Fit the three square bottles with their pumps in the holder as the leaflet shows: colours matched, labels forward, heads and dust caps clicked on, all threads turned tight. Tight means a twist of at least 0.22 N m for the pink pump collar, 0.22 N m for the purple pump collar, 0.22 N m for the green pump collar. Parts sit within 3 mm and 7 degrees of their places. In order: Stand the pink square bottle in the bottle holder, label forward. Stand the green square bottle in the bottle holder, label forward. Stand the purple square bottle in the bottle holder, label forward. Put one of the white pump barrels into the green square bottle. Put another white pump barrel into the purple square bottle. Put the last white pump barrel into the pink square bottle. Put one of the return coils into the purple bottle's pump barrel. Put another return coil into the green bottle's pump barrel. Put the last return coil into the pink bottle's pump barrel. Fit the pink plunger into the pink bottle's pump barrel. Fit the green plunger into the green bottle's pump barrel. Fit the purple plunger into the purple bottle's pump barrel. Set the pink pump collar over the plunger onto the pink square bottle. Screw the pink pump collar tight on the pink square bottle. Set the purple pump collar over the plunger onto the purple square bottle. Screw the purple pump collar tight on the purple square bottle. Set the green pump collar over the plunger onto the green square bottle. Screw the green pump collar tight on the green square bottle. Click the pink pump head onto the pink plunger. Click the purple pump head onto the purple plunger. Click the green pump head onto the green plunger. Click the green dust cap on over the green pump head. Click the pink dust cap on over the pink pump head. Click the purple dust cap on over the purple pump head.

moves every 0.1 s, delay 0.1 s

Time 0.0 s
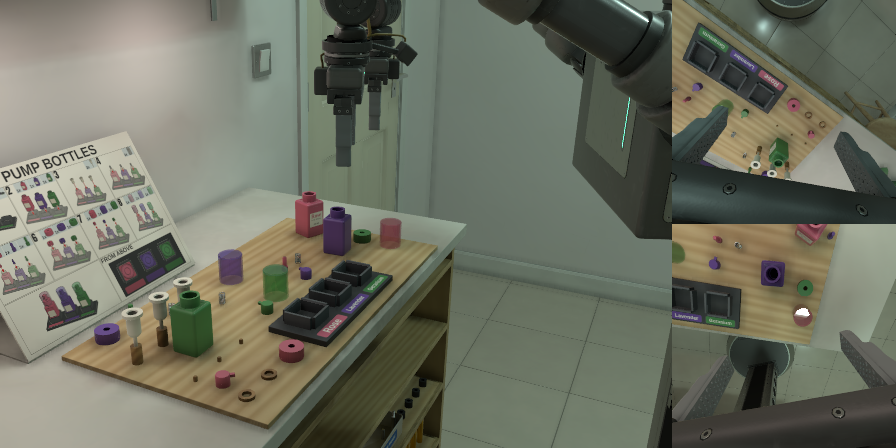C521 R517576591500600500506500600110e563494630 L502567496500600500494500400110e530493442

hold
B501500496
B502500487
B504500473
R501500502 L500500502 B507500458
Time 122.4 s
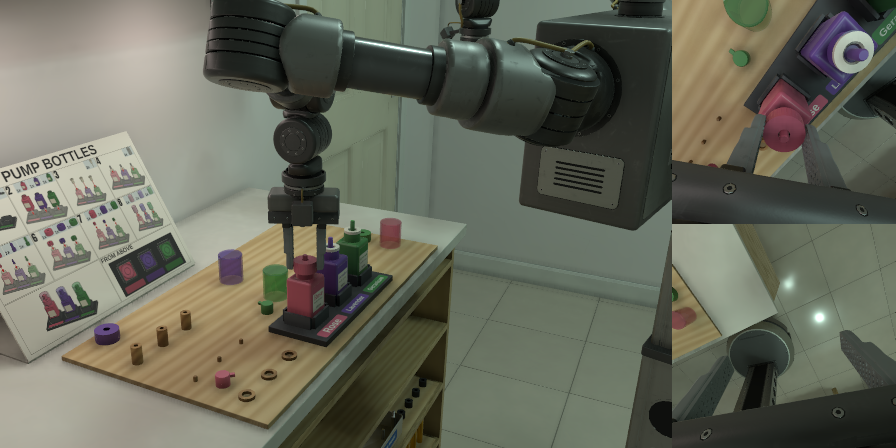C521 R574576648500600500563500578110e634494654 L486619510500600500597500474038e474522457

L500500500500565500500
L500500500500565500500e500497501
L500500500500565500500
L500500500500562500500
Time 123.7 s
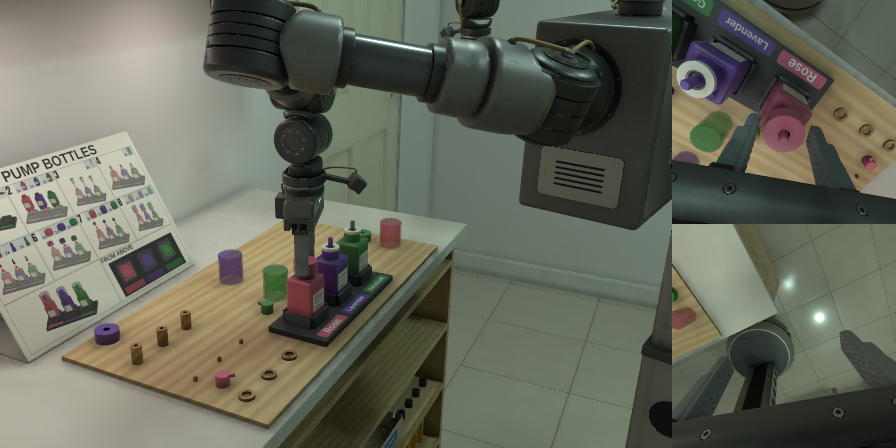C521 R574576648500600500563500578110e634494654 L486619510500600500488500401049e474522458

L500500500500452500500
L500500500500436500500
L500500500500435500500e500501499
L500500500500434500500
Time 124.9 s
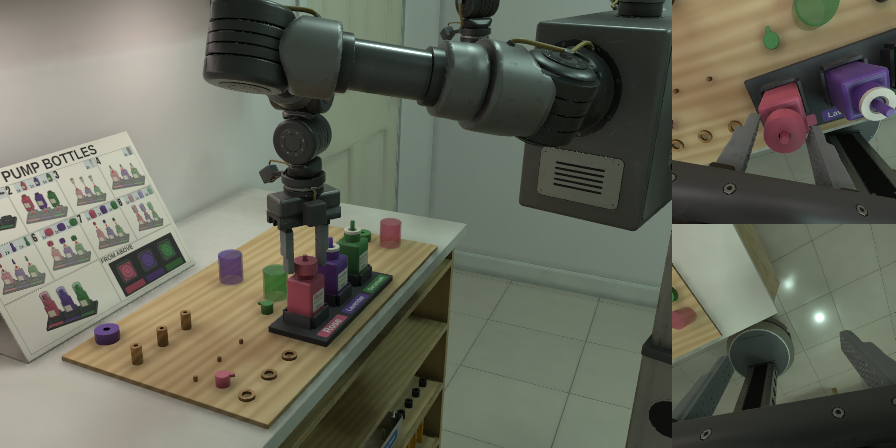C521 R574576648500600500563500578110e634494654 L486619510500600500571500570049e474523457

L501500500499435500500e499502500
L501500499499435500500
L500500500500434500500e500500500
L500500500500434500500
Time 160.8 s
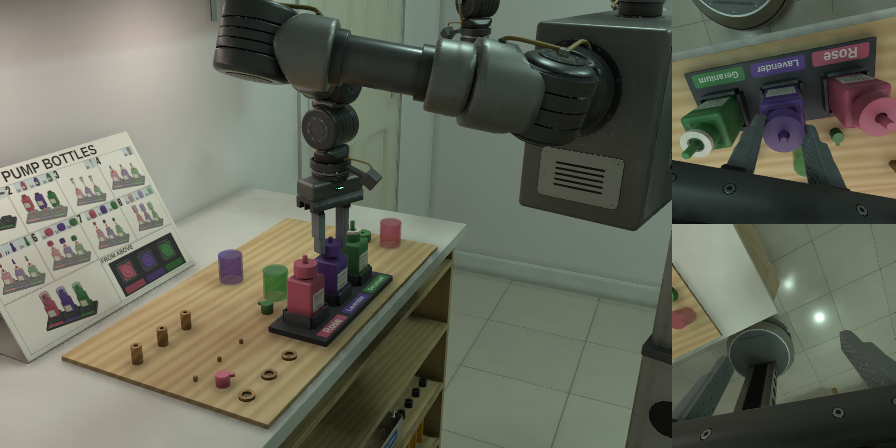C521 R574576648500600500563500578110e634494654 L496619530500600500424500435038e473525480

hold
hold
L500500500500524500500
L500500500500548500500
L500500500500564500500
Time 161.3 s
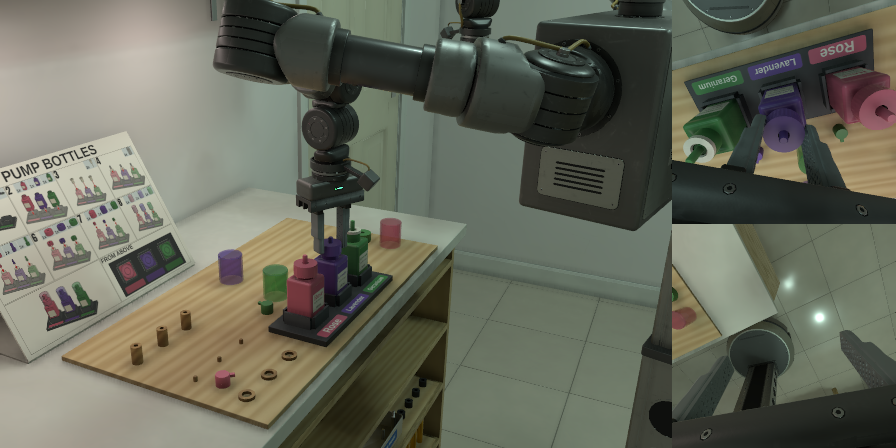C521 R574576648500600500563500578110e634494654 L496619530500600500409500459038e473525480

L500500500500565500500e501497502
L500500500500565500500
L500500500500566500500
L501500500500565500500e501498502
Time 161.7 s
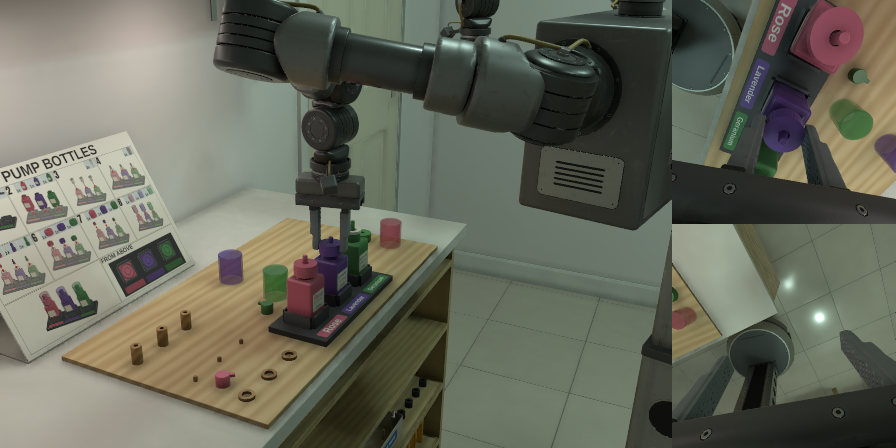C521 R574576648500600500563500578110e634494654 L496619530500600500410500543038e473524481

L501500500500566500500
L501500499500566500500e501495501
L501500499500566500500
L501500499500566500500
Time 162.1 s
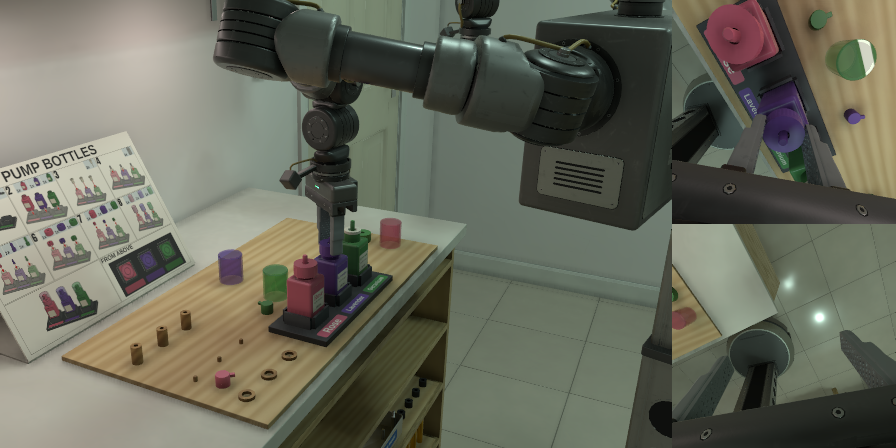C521 R574576648500600500563500578110e634494654 L496619531500600500475500597038e473523481

L501500499500566500500e501497501
L500500500499566499500
L500500500499566500500
L500500499500565500500e501496500
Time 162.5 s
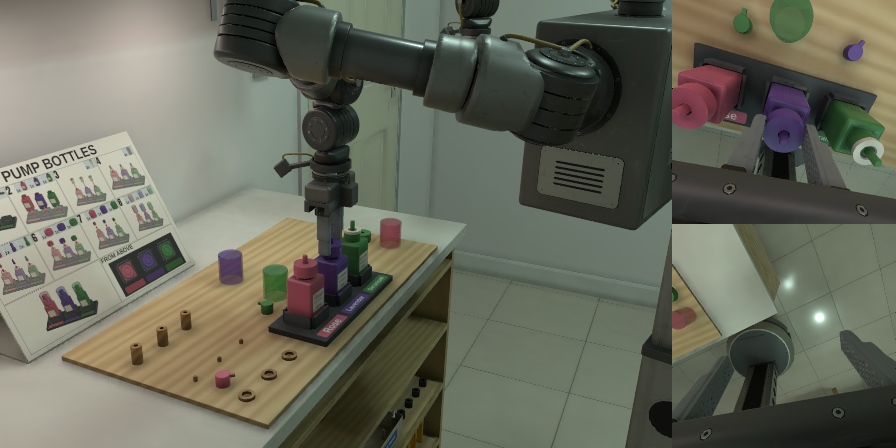C521 R574576648500600500563500578110e634494654 L496619531500600500559500581038e474522482

L501500499500565500500
L500500499500566500500
L500500499499566500500e501496503
L500500499500566500500
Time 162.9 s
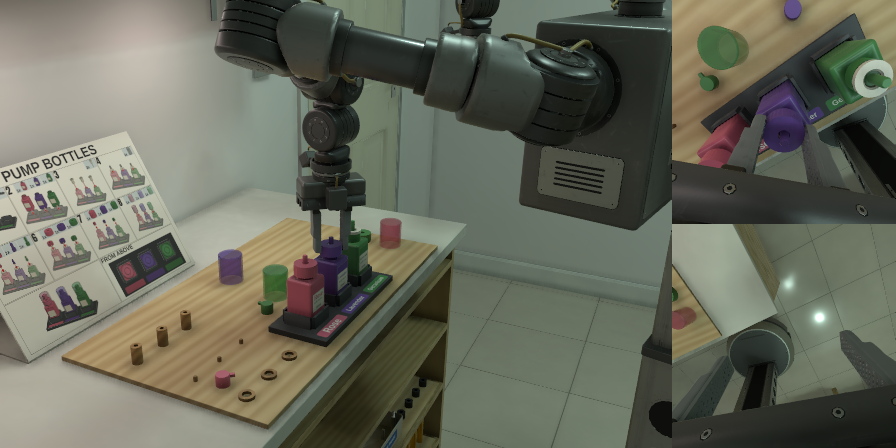C521 R574576648500600500563500578110e634494654 L496619531500600500600500507038e474521482

L500500499500565500500
L500500499500565500500e502496502
L500500499499565500500
L500500500499566500500
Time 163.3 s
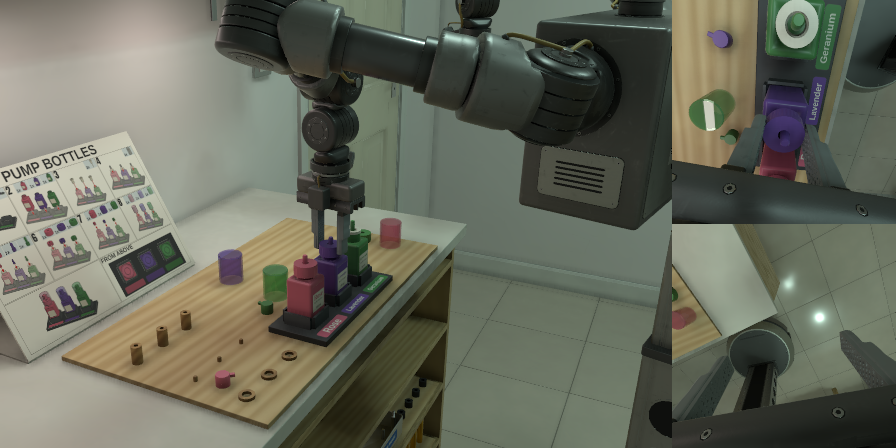C521 R574576648500600500563500578110e634494654 L496619530500600500569500428038e474519482

L500500500500565500500e501497502
L500500499500565500500
L500500499500562500500
L500500500500547500500
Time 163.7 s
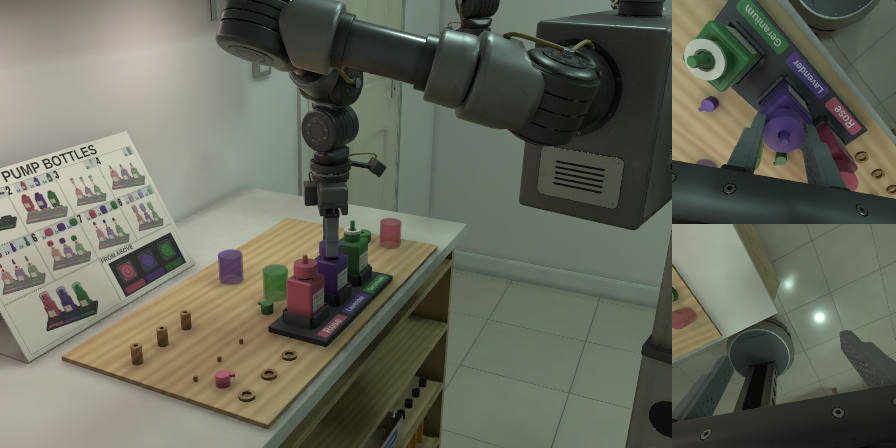C521 R574576648500600500563500578110e634494654 L496619530500600500491500400038e474518483

L500500500500527500511
L500500500500511500500e501496501
hold
hold
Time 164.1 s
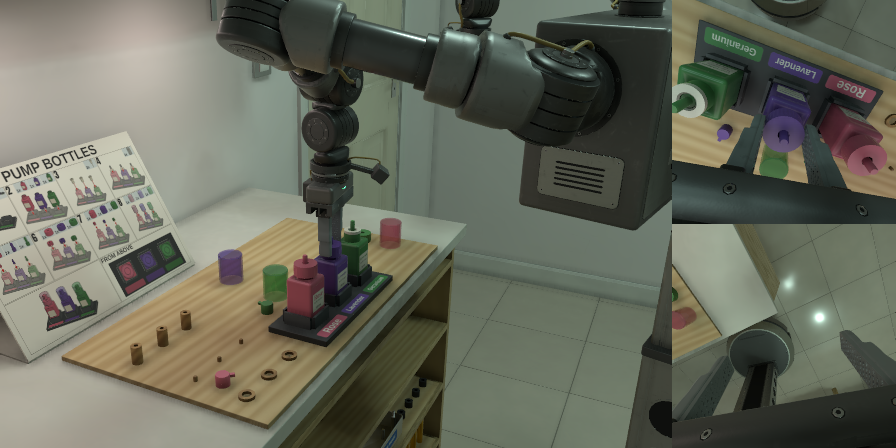C521 R574576648500600500563500578110e634494654 L496619530500600500466500406049e475517483

L500500500500496500500
L500500500500477500500
L500500500500455500500
L500500500500440500500
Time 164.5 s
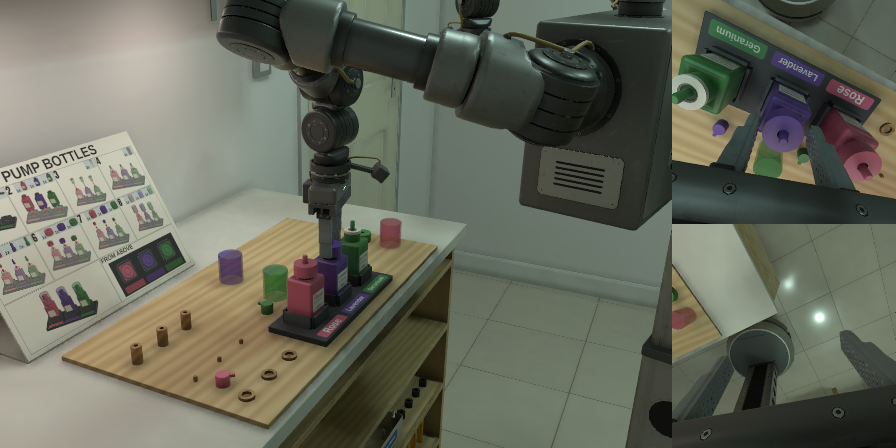C521 R574576648500600500563500578110e634494654 L496619530500600500493500400049e475518483

L500500500500437500500e500503501
L501500500500437500500
L500500500500437500500
L500500499500437500500e499503498
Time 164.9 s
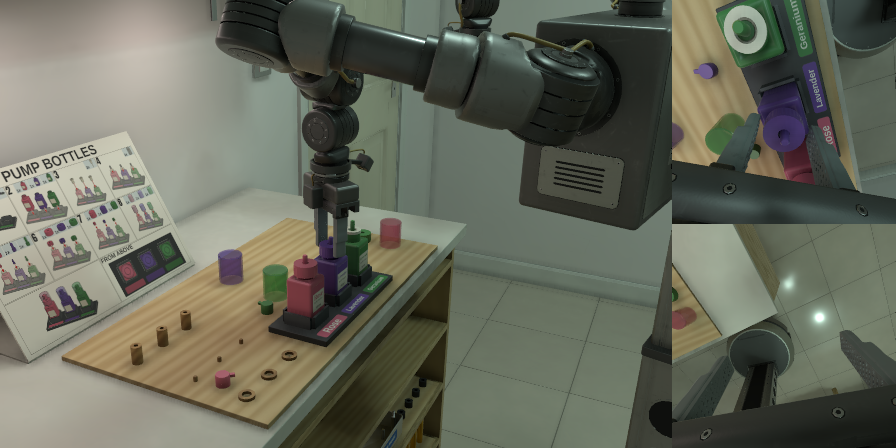C521 R574576648500600500563500578110e634494654 L496619531500600500571500429049e474520482

L500500499500438500500
L500499500500438500500
L500500500500437500500e499502499
L500500500500437500500
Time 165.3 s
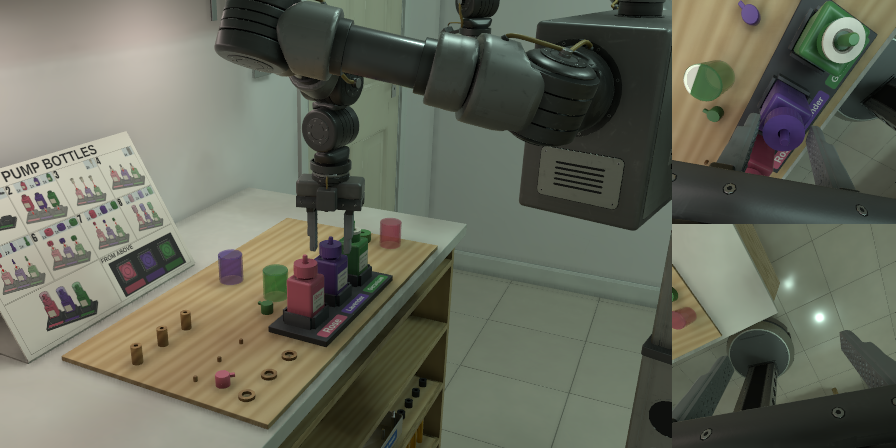C521 R574576648500600500563500578110e634494654 L496619530500600500600500505049e474521482

L500500500500440500500
L501500500500455500500
L500500500500473500479
hold
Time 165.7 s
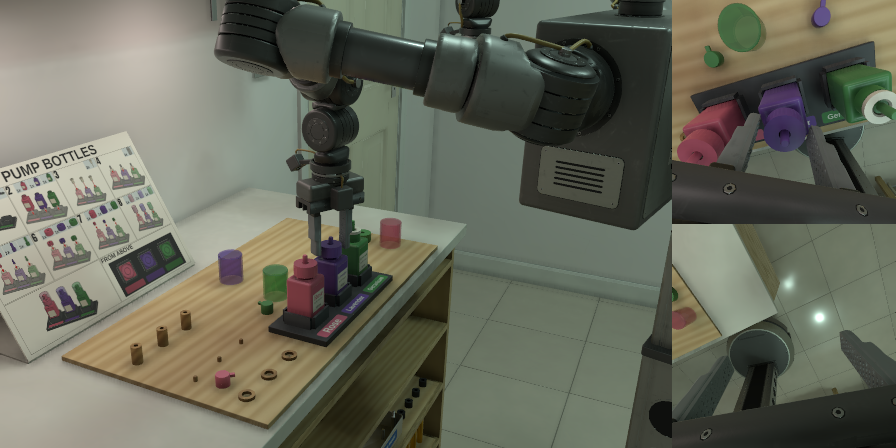C521 R574576648500600500563500578110e634494654 L496619530500600500578500562049e473522482

L500500500500497500500
hold
hold
hold
L500500500500504500500
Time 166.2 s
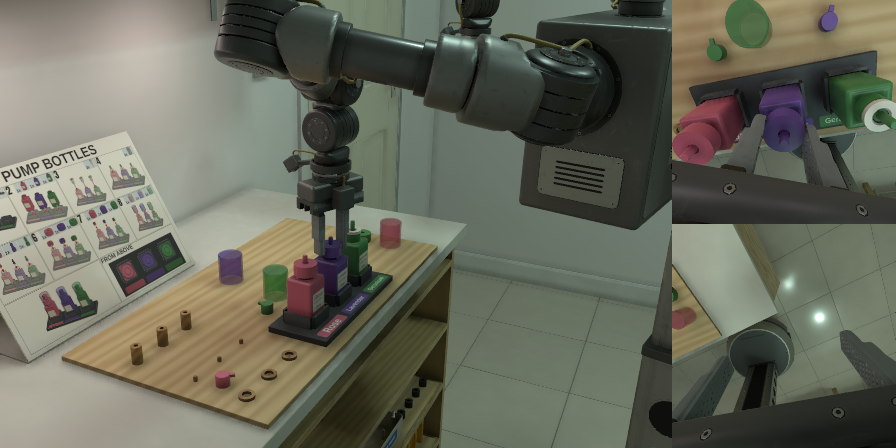C521 R574576648500600500563500578110e634494654 L496619530500600500577500564038e473522482

L500500500500522500500e501496501
L500500500500543500500
L500500500500557500500
L500500500500560500500e501496501
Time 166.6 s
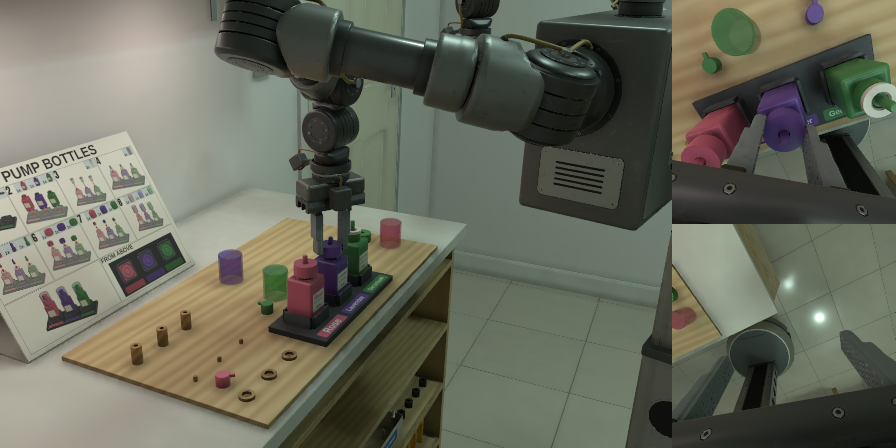C521 R574576648500600500563500578110e634494654 L496619531500600500595500532038e474521482

L500500499500559500500
L500500499500560500500
L500500499500559500500
L500500499499560500500e501496502
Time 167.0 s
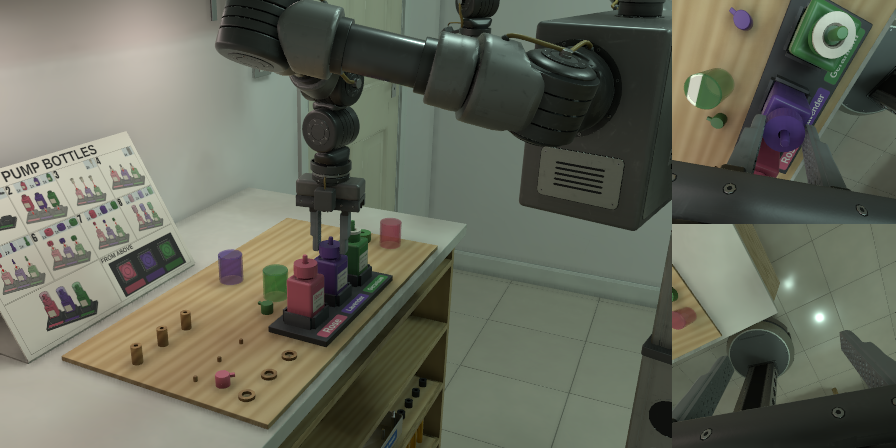C521 R574576648500600500563500578110e634494654 L496620530499600500589501455038e474520482

L500500500499560500500
L501500499499557500500
L501500499500543500500
L500500499500526500500e501496501
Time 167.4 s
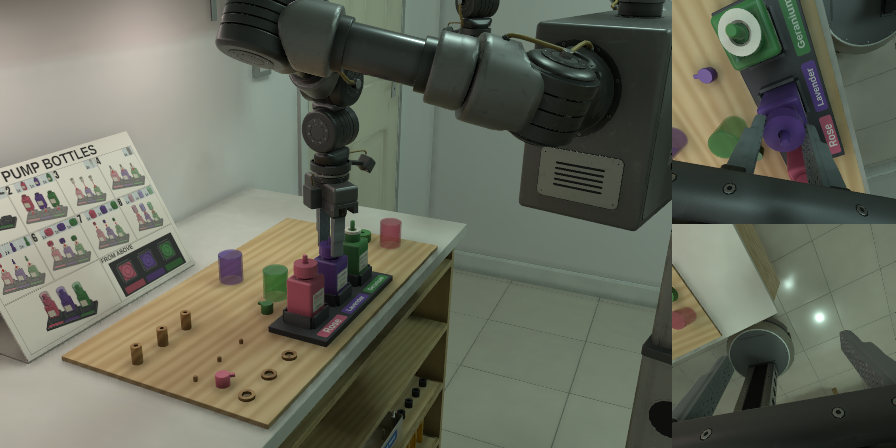C521 R574576648500600500563500578110e634494654 L496620531500600500533500405038e474519482

hold
L500500499499505500500
hold
hold
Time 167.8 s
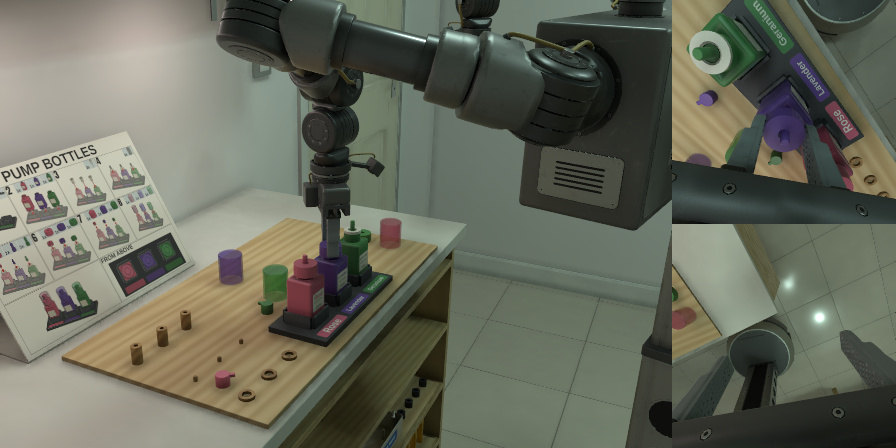C521 R574576648500600500563500578110e634494654 L496620531500600500520500402038e475518483

L501500499500501500511
hold
hold
hold
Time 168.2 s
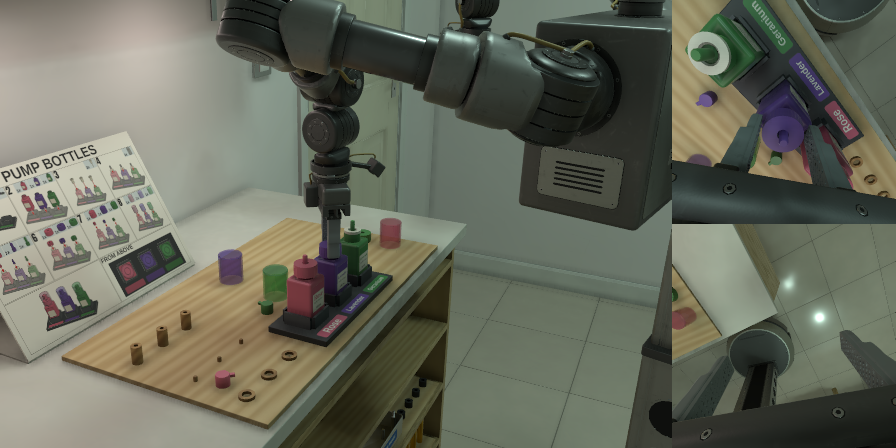C521 R574576648500600500563500578110e634494654 L496620530500600500519501402049e474518483

hold
hold
hold
L500496500
L500492500
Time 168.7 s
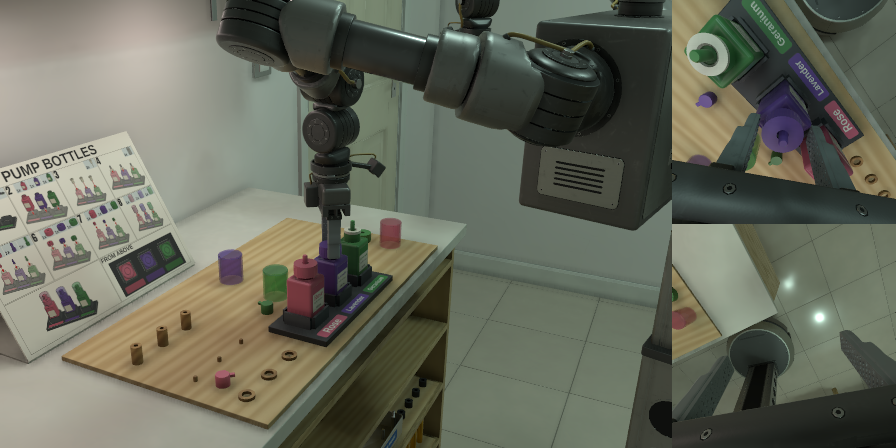C521 R574576648500600500563500578110e634494654 L496619530500600500518500402049e475518483

L500485501
L501480503500498500506
L503476510500491500500
L505476519500483500500
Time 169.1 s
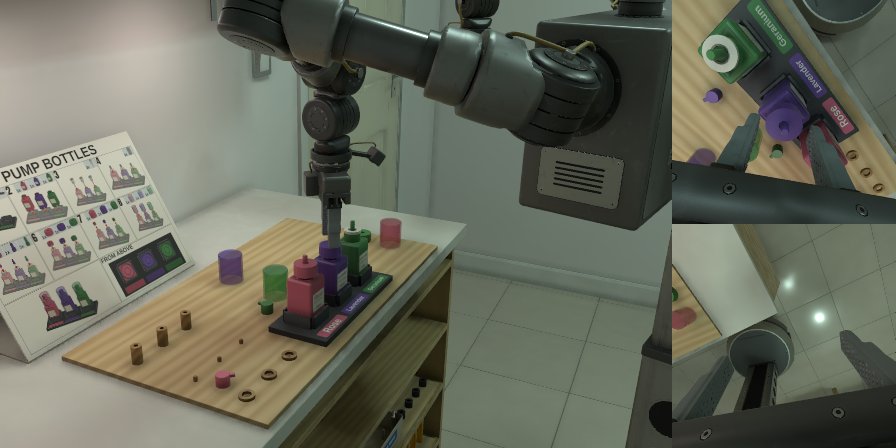C521 R574576648500600500563500578110e634494654 L496612532500600500523501403055e476513482

L508481533499470500500
L511488545499460499500
L514495555500452499500
L515500559500448500500e518504553
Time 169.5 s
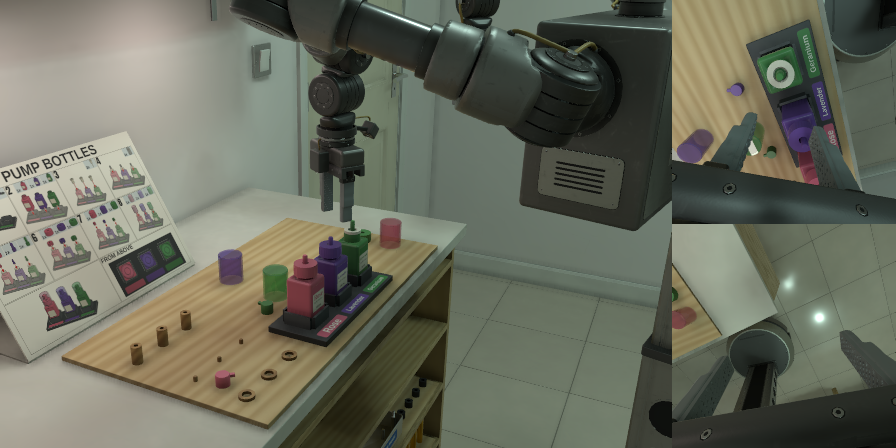C521 R574576648500600500563500578110e634494654 L500607547500600500565499424055e479511496

L516505560500445501500
L516511560500445501500
L517519560501445500500
L516526560501445500500
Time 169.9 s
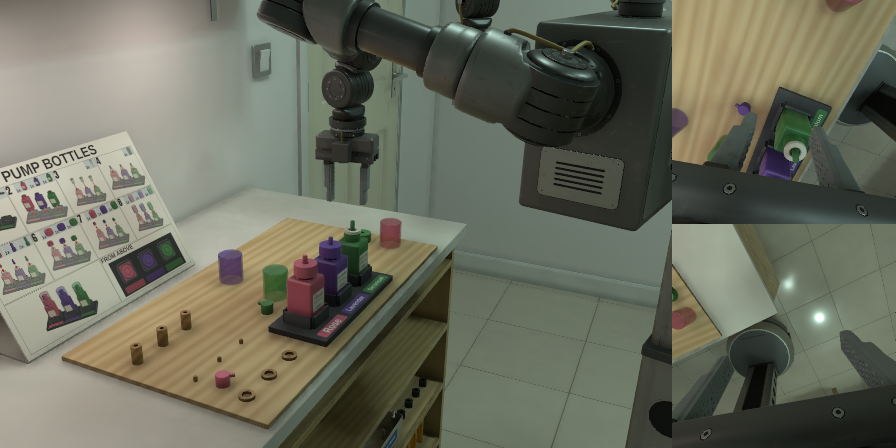C521 R574576648500600500563500578110e634494654 L505611571500600499599500487055e487517518

L515533560501445500500
L515538559500446501500
L514540555500449501500
L513539550501454501500
